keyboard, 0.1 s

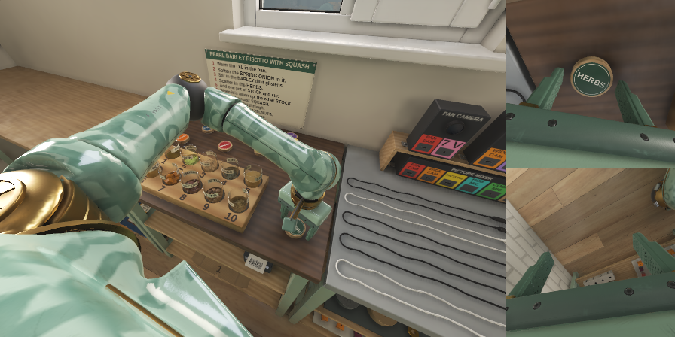R 421 581 -520, 1 100 0, -77 1 64, 110. L 116 461 248, 1 100 1, -70 0 72, 72. Base. Head 40 45. Camera 1310, 0 71 71, 100 0 0

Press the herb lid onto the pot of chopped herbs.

L> f1
